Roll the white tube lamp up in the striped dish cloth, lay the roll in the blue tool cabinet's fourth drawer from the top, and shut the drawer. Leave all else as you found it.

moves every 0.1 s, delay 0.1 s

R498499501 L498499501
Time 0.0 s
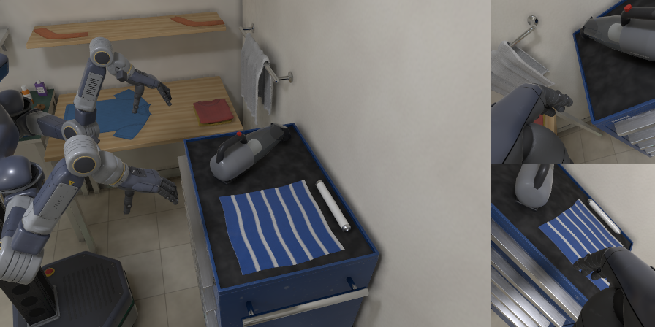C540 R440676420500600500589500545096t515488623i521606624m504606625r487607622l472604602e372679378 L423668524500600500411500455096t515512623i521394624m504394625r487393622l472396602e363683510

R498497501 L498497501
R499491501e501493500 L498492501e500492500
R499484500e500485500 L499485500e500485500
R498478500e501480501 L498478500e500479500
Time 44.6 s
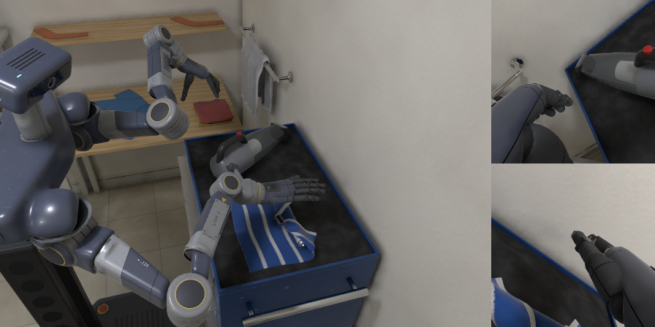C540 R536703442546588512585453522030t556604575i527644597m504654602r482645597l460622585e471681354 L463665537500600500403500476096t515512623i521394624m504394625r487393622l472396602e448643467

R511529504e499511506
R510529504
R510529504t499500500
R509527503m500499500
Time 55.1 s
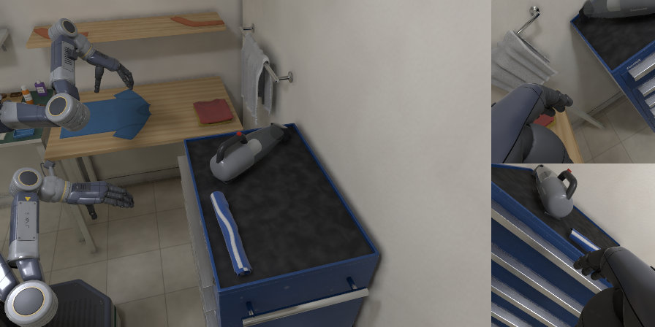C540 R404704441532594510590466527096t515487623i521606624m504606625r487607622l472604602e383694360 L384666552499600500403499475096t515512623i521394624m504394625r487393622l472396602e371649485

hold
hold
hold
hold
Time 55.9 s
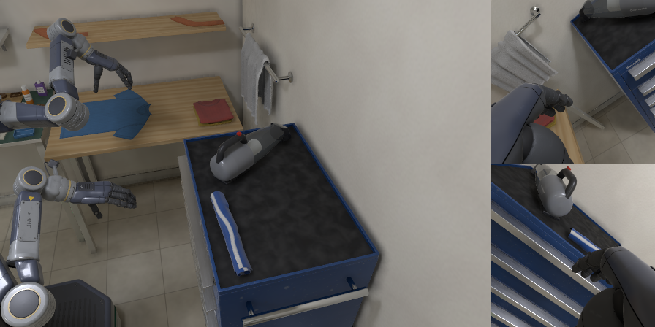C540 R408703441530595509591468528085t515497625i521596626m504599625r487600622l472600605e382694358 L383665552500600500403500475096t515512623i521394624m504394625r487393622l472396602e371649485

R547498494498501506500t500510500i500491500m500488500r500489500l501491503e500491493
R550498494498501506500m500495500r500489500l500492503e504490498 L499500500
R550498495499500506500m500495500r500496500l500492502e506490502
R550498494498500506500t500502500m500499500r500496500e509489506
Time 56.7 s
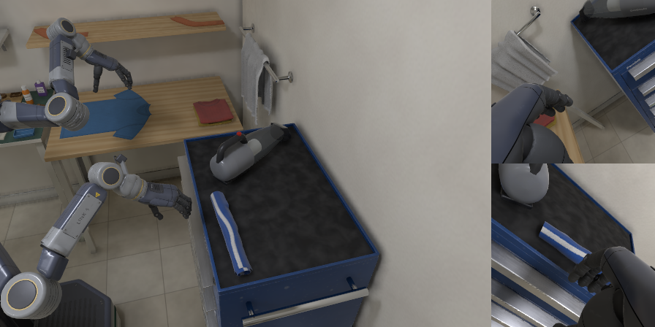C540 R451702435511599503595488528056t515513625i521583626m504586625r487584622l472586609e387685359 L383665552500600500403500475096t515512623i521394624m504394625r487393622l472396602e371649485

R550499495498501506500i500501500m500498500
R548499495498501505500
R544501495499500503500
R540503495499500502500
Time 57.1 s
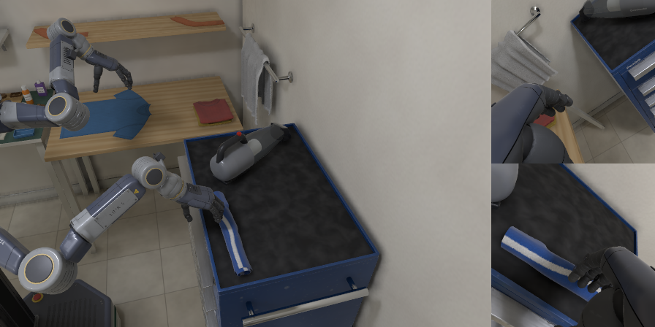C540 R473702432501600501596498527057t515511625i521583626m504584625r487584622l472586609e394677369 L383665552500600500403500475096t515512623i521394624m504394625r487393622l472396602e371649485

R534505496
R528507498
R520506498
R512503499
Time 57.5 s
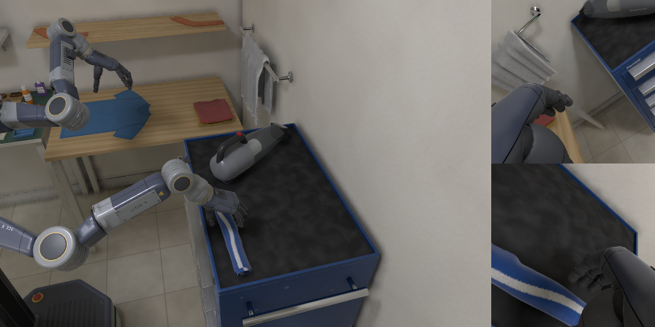C540 R488705430499600501596500527058t515511625i521583626m504584625r487584622l472586609e398673381 L383665552500600500403500475096t515512623i521394624m504394625r487393622l472396602e371649485

R504501500
hold
R498499500
hold
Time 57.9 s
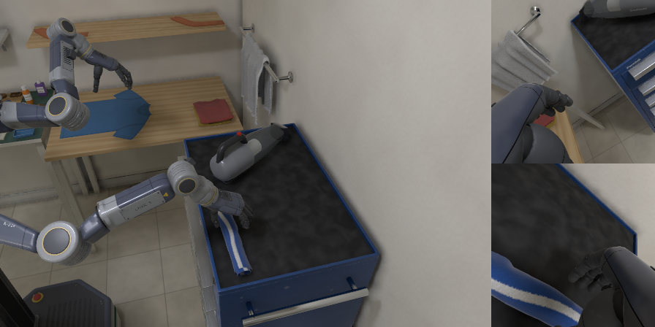C540 R490706430500600500596500527058t515511625i521583626m504584625r487584622l472586609e399672384 L383665552500600500403500475096t515512623i521394624m504394625r487393622l472396602e371649485

R499499500
hold
R498501500 L498500500499499500500t500492501i500508501m500508500r500508500l500506503
R497504500 L497502500497497499500t500489501i500512501m500512500r500512500l500509505e499496497
R497508499 L496504500495494498500t500488501i500513501m500512500r500512500e497490494
R497512499 L494506500492490498500t500488500i500511500m500512500r500512500l501506503e496488493
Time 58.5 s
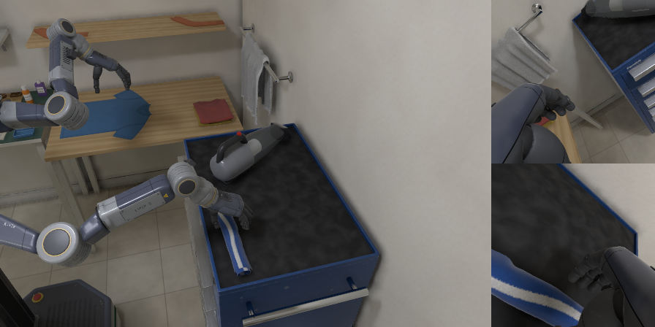C540 R490707430500600500596500527058t515511625i521583626m504584625r487584622l472586609e399673384 L382666552501600497404500472084t515503624i521405626m504403625r488403622l472402606e371648485

R497515500 L493508500490487497500t500488500i500511500m500512500r500512500l501509503e494484493
R498514500 L493509500489487497500t500488500i500510500m500512500r500512500l501510502e495487496
R498511500e500502501 L492510501489486497500t500488500i500511500m500512500r500512500l500512501e498494500
R499508500 L491510501489486497500t500489500i500510500m500510500r500510500l499507499
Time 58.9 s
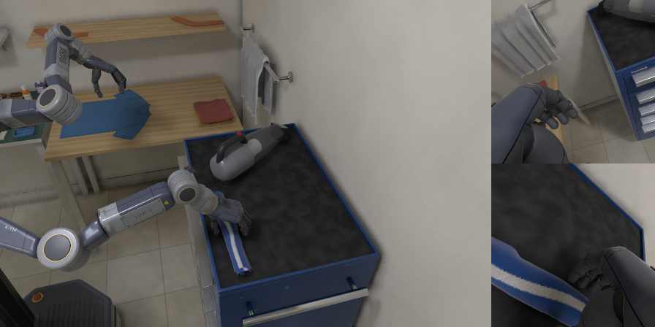C540 R490713430500600500596500527058t515511625i521583626m504584625r487584622l472586609e398676383 L380669552506598484410498457059t515490624i521417626m504416625r488416622l473414610e368641482

R499503500t500508500i500492500m500492500r500492500l500492500 L491510500489486497500t500493499i500504499m500502499r500505500l499506498
Rt500511500i500488500m500488500r500488500l500488500 L492510500488486497500t500501500i500503500m500503500r500503500l500497499
Rt500511500i500488500m500488500r500488500l500489500 L492510500488486497500t500498500i500503500l500503500
Rt500510500i500494500m500489500r500492500l500490500 L491510500489486497500t501485497i500510498m500506499l500503500
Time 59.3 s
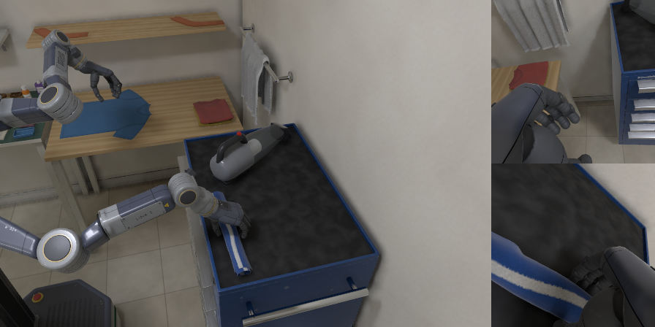C540 R490715430500600500596500527045t515517625i521576626m504577625r487577622l472578609e398677382 L378674551516594469421493439041t515481624i521425625m504424625r488425622l472421609e368641484

Rt500503500i500494500m500495500r500494500l500496500 L491510500489486497500t500496500i500502500m500501500
Rt500504500m500496500r500495500l500496500 L492510500489486497500t500502500i500497500
Rt500507498i500495499m500497499r500492499l500494500 L492510500489486497500i500495501
Rt501521494i500490497m500493498l500493500 L491510499489486497500e499497502
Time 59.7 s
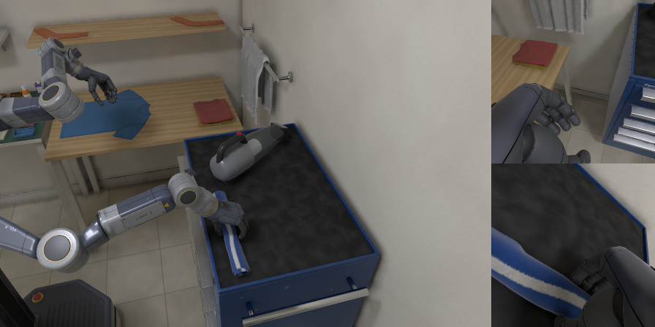C540 R490715430500600500596500527030t515522625i521568626m504568626r487568622l472569610e398677382 L374679551530585456438483424034t515477624i521428625m504427625r488426622l472424609e369641485

Rt502532489i499484495m500490497r500494500 L491510499489486497500
Rt502528491i499486496m500492498 L491511499488486497500
Rt501526492m501493498 L491511499488486497500
Rt501524493i500487497 L492510499489486497500
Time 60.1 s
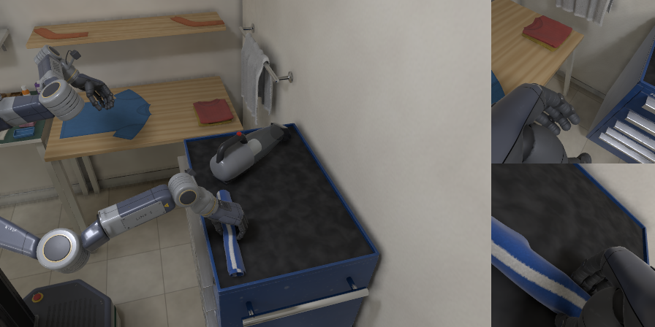C540 R490715430500600500596500527027t516525624i520567625m503566625r487564623l472563609e398677382 L372683550544575450454470416037t515479624i521427625m504427625r488426622l472424609e369640487

Rt500521494i500489497m501494498r501494498l500499500 L492510498489486497500
Rt500518496i500490498 L491511498489487497500
R499498500t500515497i500492498m500495499r501495498 L493513497489487497500
R499495500t499513497i500493498m500496499r500496499 L497518496488486497500e500500498
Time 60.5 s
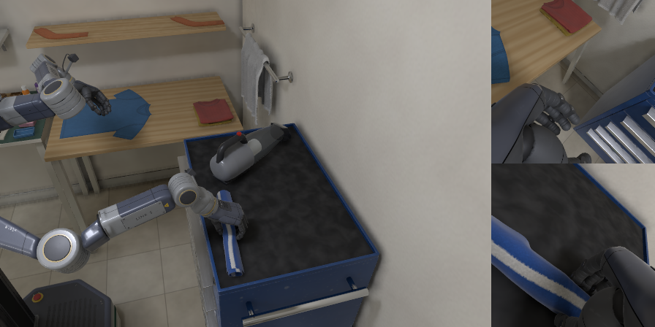C540 R490715430500600500596500527027t517524625i521567626m504565625r487563622l472562609e398677382 L369688549558563449471457414037t515479624i521427625m504427625r488426622l472424609e369640489

R497489500500499500500t499512498i500494499m500497499r500497499l501499500 L503526493488486497500e500503492
R495482499t499510498i500495499 L510534488489486497500e500511485
R491478498500499500500t499509498m500498499 L514540485489486497500e501514480
R485475496500498500500t499508498i500496499 L516543484489486497500e500513480
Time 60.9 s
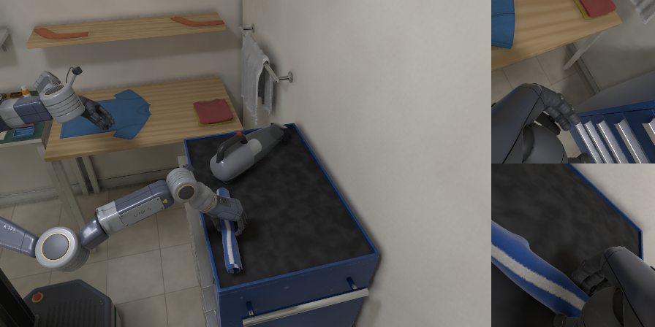C540 R489710429500600500596500528028t517523625i521567626m504565625r487563622l473562609e398675382 L373701545572551452487443419037t515479624i521427625m504427625r488426622l472424609e369642486

R478477496500497500500r500498499 L517544484489486497500e499513482
R471481498500497500500 L517544484489486497500e499512483
R464488501500498501500t499511498i500495499m500497499 L517545484488486497500e500512485
R458493504500499501500t499513497i500494498 L518545483488486497500e499513489
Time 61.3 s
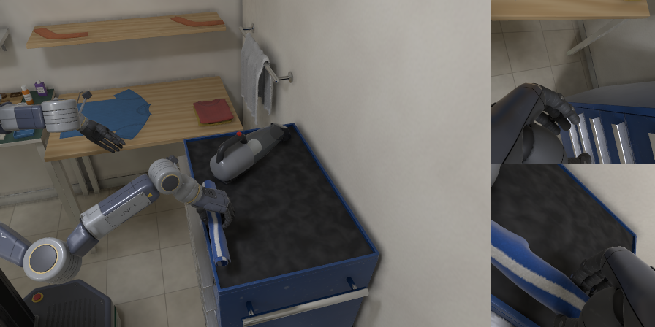C540 R478701428501600500595499532028t517523625i521567625m504565625r487563622l473561609e396674373 L381720538583539461500430429037t515479624i521427625m504427625r488426622l472424609e369647479

R455497506t499514497 L518544484489486497500e499513491
R453499506 L518544483489486497500e499518486
R454500505t499515497i500493499m500496499 L518544483488486498500e495531476
R456503503t499516497i500492499 L518544483488486498500e491538470
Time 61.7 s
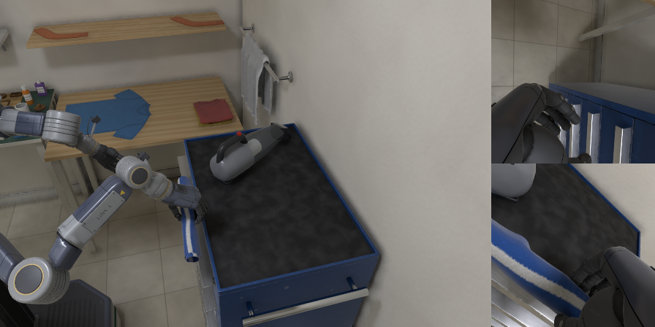C540 R459700430501600500595499532027t517523625i521567625m504565625r487563622l473561609e391678364 L390740531592529474510418444037t515479624i521427625m504427625r488426622l472424609e369655474

R458506501 L518544483488486497500e486540470
R461509499t499515497i500492498 L519544484488486497500e484538473
R464511498t499512497i500493498 L519544484489486497500e482535476
R467512498t499510498i500494499m500497499l500499500 L519544483489486497500e481533480
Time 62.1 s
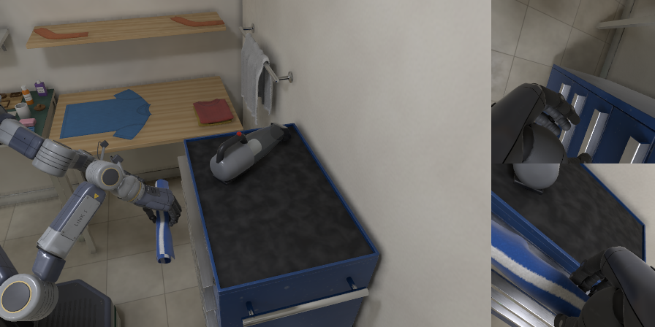C540 R441703430500600500595500532027t517524625i521567626m504565626r487563622l473561609e386683357 L399760524597521489516409463037t515479624i521427625m504427625r488426622l472424609e363672461

R473509498t499509498i500495499r501498499 L518543483488486497500e481532485
R481507499t499508498i500496499m500498499 L518544484488486497500e480533489
R489504500t499507499 L519544484488486498500e479534492
Ri500497499m500498500r500499500 L520543483488486498500e479534496
